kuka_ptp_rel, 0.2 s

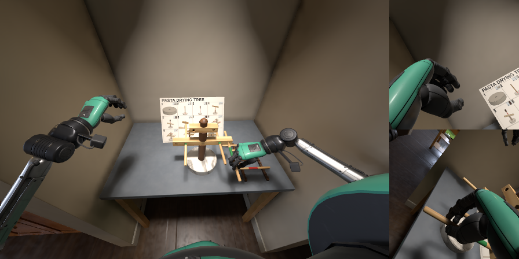R joints -19 59 8 110 107 -66 -78, 345 -277 185, 11 24 -97, 20 95 25, 8, tips 15 35 125, 24 58 126, 6 58 125, -10 40 60, -21 39 54. L joints 14 37 -14 122 29 -32 20, 547 134 402, 68 -39 -63, -60 19 -77, 20, tips 15 -30 125, 21 -64 125, 4 -64 125, -12 -65 122, -28 -67 109. Torso joints 366. Base. Head -15 40. Camera 93 -21 671, 72 -19 -67, -25 -97 1

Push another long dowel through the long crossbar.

R: GRIP(9.5)
R: SET_thumb({thumb_x -0.5, thumb_y -4.7, thumb_z 0.7})
R: SET_index({index_x -0.1, index_y 3.8, index_z 0.3})
R: SET_middle({middle_x 0.1, middle_y 2.8, middle_z 0.2})
R: SET_ring({ring_x 0.1, ring_y -0.1, ring_z 1.6})
R: SET_little({little_x 0.7, little_y 0.0, little_z 1.1})
L: GRIP(19.8)
